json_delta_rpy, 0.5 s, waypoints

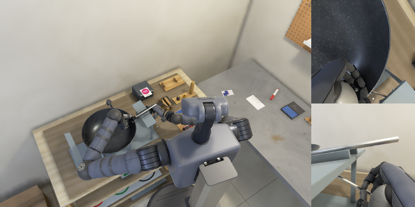R 535 92 105, 28 69 -67, 89 8 45, 0, tips 18 40 106, 19 55 107, 7 45 63, -11 43 56, -22 42 51. L 484 205 177, 29 -83 -49, -9 -53 84, 0, tips 18 -34 106, 19 -54 107, 6 -45 63, -10 -42 56, -22 -42 51. Base. Camera -417 386 1478, 58 -22 -78, -33 -94 2

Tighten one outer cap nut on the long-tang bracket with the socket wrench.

{"right": {"position": {"x": -5.5, "y": -1.1, "z": -1.8}, "rotation": {"roll": -5.3, "pitch": 21.4, "yaw": 10.4}, "thumb": {"thumb_x": 4.9, "thumb_y": 24.1, "thumb_z": -16.2}, "index": {"index_x": 7.9, "index_y": -30.0, "index_z": -32.1}, "ring": {"ring_x": 0.7, "ring_y": -0.6, "ring_z": -0.5}, "little": {"little_x": 0.4, "little_y": 0.0, "little_z": 0.0}}, "left": {"position": {"x": 1.9, "y": -0.1, "z": -1.0}, "rotation": {"roll": 12.1, "pitch": -23.3, "yaw": -17.1}, "thumb": {"thumb_x": 0.5, "thumb_y": -6.6, "thumb_z": -3.1}, "index": {"index_x": 1.4, "index_y": 5.0, "index_z": -2.8}, "middle": {"middle_x": 0.0, "middle_y": -0.1, "middle_z": 0.0}, "ring": {"ring_x": -0.4, "ring_y": 0.4, "ring_z": 0.4}, "little": {"little_x": 0.7, "little_y": 0.8, "little_z": 0.6}}, "base": {"forward": -0.1, "left": 0.0, "turn_left": 0.0}}
